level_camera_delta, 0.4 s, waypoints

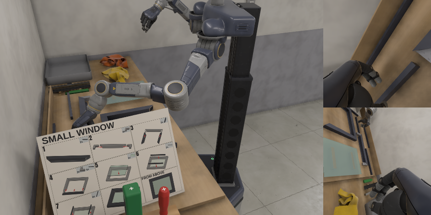R -97 416 1624, -42 90 9, -48 -14 -87, 4, tips 15 37 124, 24 56 125, 6 57 125, -10 40 66, -21 39 60. L -326 689 876, 12 94 -33, 96 -3 26, 38, tips 15 -20 124, 24 -74 125, 7 -74 125, -10 -40 66, -21 -39 59. Base. Camera 749, 0 51 86, 100 1 0

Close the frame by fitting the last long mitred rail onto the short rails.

R500500500500500500501t500499500i500500500m500500500r500500500l500500500 L481452563496499500501t500501500i500499500m500499500r500500500l501500500 B500500500
